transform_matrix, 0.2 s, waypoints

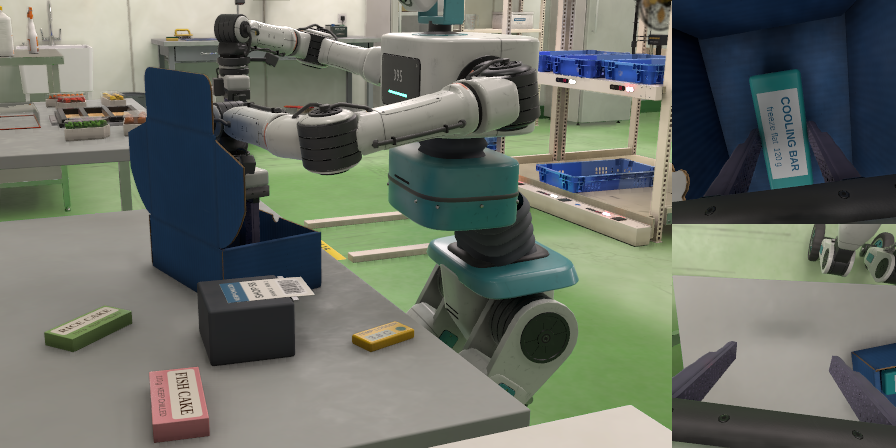R 400 -329 170, 0 0 -100, 0 100 0, 128. L 458 7 26, 0 0 -100, 94 35 0, 62. Base. Camera 648 1412 473, -25 -93 -26, -97 26 0
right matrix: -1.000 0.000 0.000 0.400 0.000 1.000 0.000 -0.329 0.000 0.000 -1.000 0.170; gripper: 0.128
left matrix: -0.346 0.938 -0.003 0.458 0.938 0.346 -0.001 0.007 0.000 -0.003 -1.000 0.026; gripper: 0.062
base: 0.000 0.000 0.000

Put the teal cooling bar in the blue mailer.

right matrix: -1.000 0.000 0.000 0.399 0.000 1.000 0.000 -0.329 0.000 0.000 -1.000 0.170
left matrix: -0.347 0.938 0.005 0.458 0.938 0.347 -0.006 0.007 -0.007 0.003 -1.000 0.020; gripper: 0.082
base: -0.001 0.000 0.000
